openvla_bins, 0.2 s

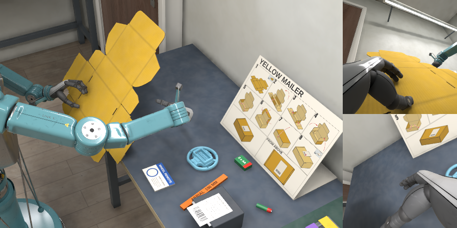R 0 -25 1675, -52 -24 82, 75 33 57, 96, tips 15 -12 123, 21 105 125, 4 106 125. L -365 -61 1878, 83 53 -19, -45 82 35, 51, tips 16 -14 124, 21 -80 125, 4 -81 125. Base. Camera 1214, 0 -75 -66

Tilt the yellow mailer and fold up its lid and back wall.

128 128 128 128 128 128 255 128 128 128 128 128 128 128 128 128 128 128 128 128 128 128 157 128 129 128 128 128 128 128 128 128 128 128 128
